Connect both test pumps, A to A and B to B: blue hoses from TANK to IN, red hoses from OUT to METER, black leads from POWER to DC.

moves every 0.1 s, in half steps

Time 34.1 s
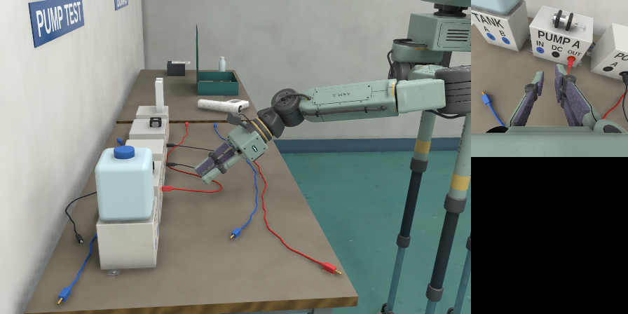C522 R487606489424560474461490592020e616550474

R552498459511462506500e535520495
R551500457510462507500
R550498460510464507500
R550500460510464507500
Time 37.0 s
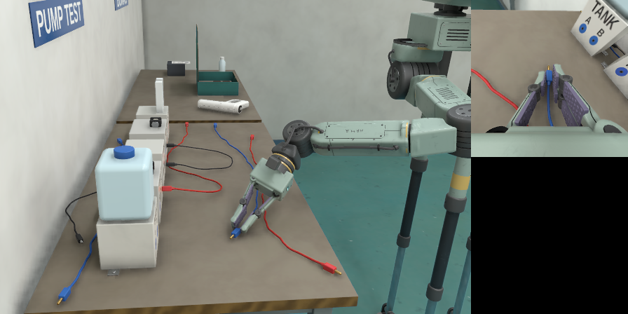C522 R505622462445557439417469546012e624571473

hold
hold
hold
hold
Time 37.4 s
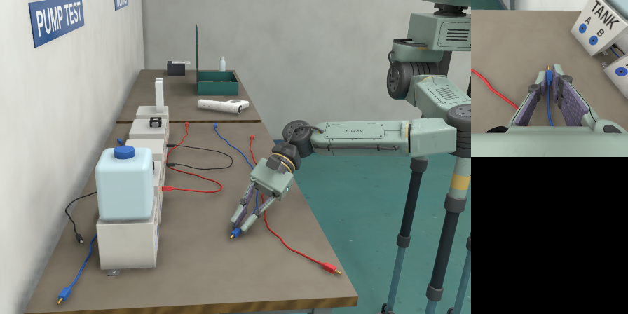C522 R505622462445557439417469546011e624571473

hold
R500484500
R500462500
R494434496499508498500
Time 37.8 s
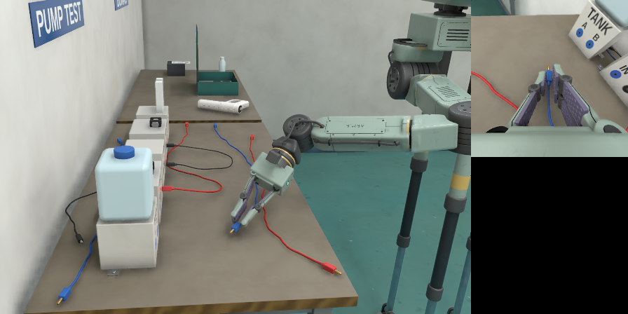C522 R505617462445557439417469546011e624569473

R488420492498516495500
R479434488495526494500e513432500
R474460486494532492500e516442501
R473482484492536493500
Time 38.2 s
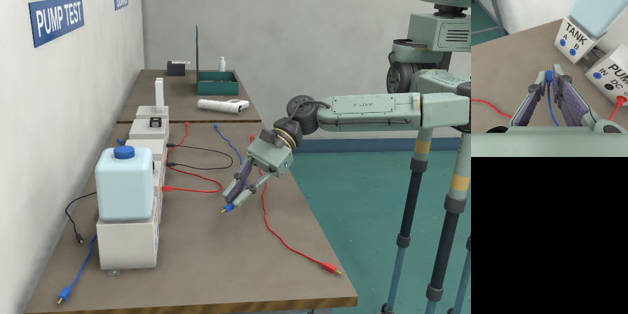C522 R501606460437558448426476562011e626558473

R471492485492538493500
R473500484490538493500
R473502484490538493500
R473502484490538493500
